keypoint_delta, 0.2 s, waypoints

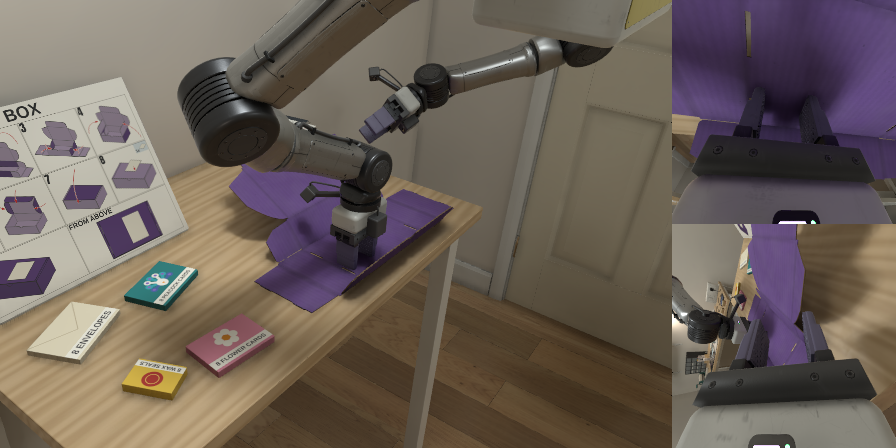R 96 470 1199, -75 41 -51, -14 66 74, 44. L 64 595 911, 0 100 0, 62 0 79, 45. Base. Camera 1408, 2 51 86, 100 -5 0

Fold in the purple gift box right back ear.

R496490503503517487533563541 L500504500500500499500500499 B500500500
